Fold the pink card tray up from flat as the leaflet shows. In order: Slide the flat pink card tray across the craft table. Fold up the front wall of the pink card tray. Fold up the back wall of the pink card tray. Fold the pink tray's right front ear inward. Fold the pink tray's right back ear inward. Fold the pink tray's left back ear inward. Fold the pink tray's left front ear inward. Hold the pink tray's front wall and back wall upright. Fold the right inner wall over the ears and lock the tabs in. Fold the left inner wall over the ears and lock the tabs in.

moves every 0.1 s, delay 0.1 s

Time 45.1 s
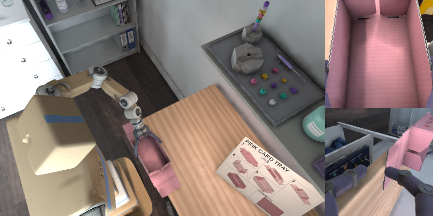C562 R516821283480551584473415545033t500473646i500523646e507732207 L487811356534574443414500448126t500579644i500422645e420741426

R499500501t500497500i500507501
R499508502502500501500i500504500
R498517504504500503500
R497521504505500504500
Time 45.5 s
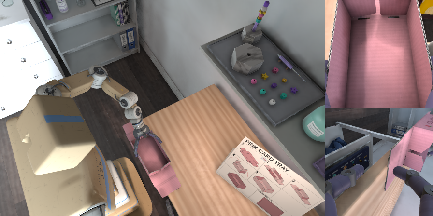C562 R515825284479548585475413542043t500470646i500529646e506737210 L487811356534574443414500449126t500579644i500422645e420741426

R497520505505500503500
R495518506505500502500
R495515507504500502500 Lt500497502
R493510509
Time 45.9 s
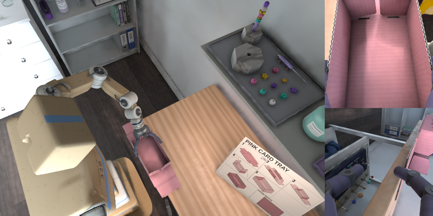C562 R514833286476540588478409536044t500470646i500530646e502749217 L487811356534574443414500449126t500579644i500422645e420741426

R493504511501500501500
R495495509
R498486505
R499477504499499500500
